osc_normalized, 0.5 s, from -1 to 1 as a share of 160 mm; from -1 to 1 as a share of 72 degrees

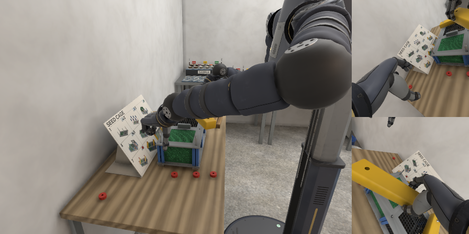R 426 -138 253, 14 9 -99, 84 52 17, 49, tips 15 14 124, 24 78 125, 7 78 125, -10 40 59, -20 38 54. L 502 250 290, 17 -17 -97, -70 67 -24, 74, tips 15 -2 124, 24 -91 125, 6 -91 125, -10 -41 66, -22 -39 59. Base. Camera 293 863 647, 21 -89 -40, -98 -21 -3

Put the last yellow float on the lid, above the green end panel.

[0.247, 0.296, 0.000, 0.003, 0.000, 0.285, 0.29, 0.000, 0.000, 0.000, 0.000, 0.000, 0.000, 0.000, 0.000, 0.000, 0.000, 0.000, 0.000, 0.000, 0.000, 0.000, 0.000, 0.000, 0.000, 0.000, 0.000, 0.000, -0.55, 0.000, 0.000, 0.000, 0.000, 0.000, 0.000, 0.000, 0.000, 0.000, 0.000, 0.000, 0.000, 0.000, 0.000, 0.000, 0.000, 0.000, 0.000]
